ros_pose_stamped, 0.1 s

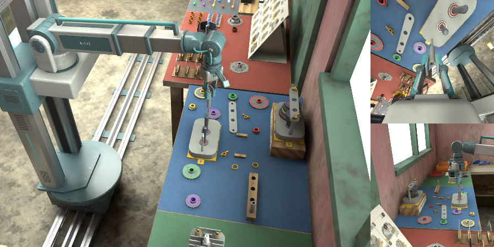R 695 -98 185, -2 2 -100, -77 -64 1, 14. Camera 788 -1183 1134, -12 69 -72, 99 17 0
pose: {position: {x: 0.6950, y: -0.0977, z: 0.1845}, orientation: {x: -0.905, y: 0.426, z: 0.013, w: 0.003}}
gripper: {position: 0.0137}

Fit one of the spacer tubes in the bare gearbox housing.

pose: {position: {x: 0.6950, y: -0.0977, z: 0.1711}, orientation: {x: -0.905, y: 0.426, z: 0.013, w: 0.003}}
gripper: {position: 0.0000}
